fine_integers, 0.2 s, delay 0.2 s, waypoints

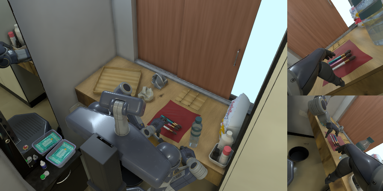R 274 -208 923, 16 18 -97, 66 71 24, 96, tips 15 -12 123, 21 106 124, 4 106 125, -13 107 122, -28 104 102. L 432 29 862, 44 -1 -90, -90 1 -44, 94, tips 15 8 124, 21 -101 126, 4 -101 125, -13 -101 122, -28 -101 104. Base. Camera -453 -498 2235, 55 43 -72, 60 -80 -1
27356,-20763,92260,11046,28343,3498,9600,1495,-1205,12306,2109,10564,12424,397,10632,12532,-1253,10668,12163,-2814,10436,10223,43242,2931,86162,-19659,19798,-4572,9398,1468,770,12424,2146,-10140,12569,404,-10117,12531,-1254,-10148,12191,-2801,-10121,10403,0,0,0

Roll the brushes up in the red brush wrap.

28318,-22666,92922,11387,28170,3218,9600,1492,-1200,12307,2112,10562,12425,393,10631,12533,-1256,10666,12164,-2816,10434,10224,41425,2762,82919,-18589,18753,-5925,9370,1473,699,12454,2141,-10138,12575,408,-10133,12530,-1249,-10152,12192,-2784,-10035,10431,0,2,11
